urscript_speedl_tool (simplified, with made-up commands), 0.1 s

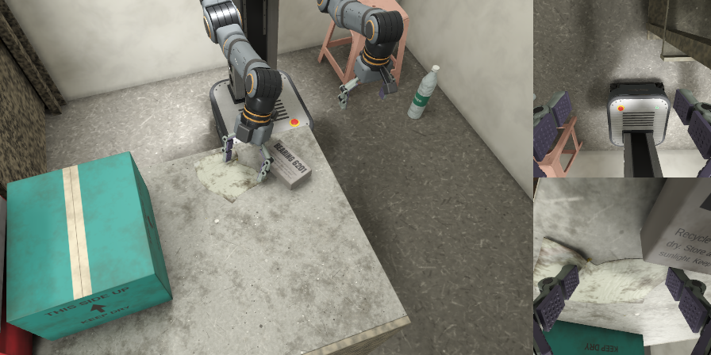R -53 801 548, -23 91 -34, 82 0 -57, 97. L 261 761 739, 0 100 0, -95 0 -32, 106. Camera 1590, 1 84 55, 100 -1 0

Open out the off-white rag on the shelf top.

right: speedl(in_tool([0.000, 0.000, 0.000, 0.00, 0.00, 0.00]), a=5)
right: rq_move(26)
left: speedl(in_tool([0.000, 0.000, 0.000, 0.00, 0.00, 0.00]), a=5)
left: rq_move(0)
